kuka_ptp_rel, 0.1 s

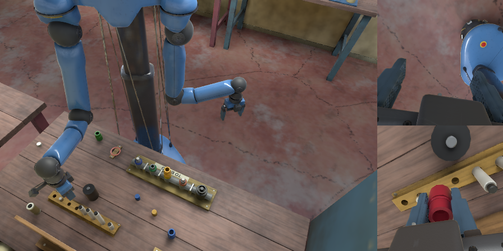R joints 6 17 96 -1 -113 -141, 527 -261 108, 0 -1 -100, 70 71 -1, 32. L joints 85 -9 122 0 -113 -70, 105 500 80, 0 0 -100, 26 -97 0, 94. Torso joints 773. Base. Camera 986 176 1135, -61 7 -79, 7 100 3

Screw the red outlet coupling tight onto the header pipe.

R: PTP_REL {A1 -2.82, A2 0.65, A3 -0.47, A4 0.21, A5 -0.16, A6 -0.72}
R: GRIP(22.5)
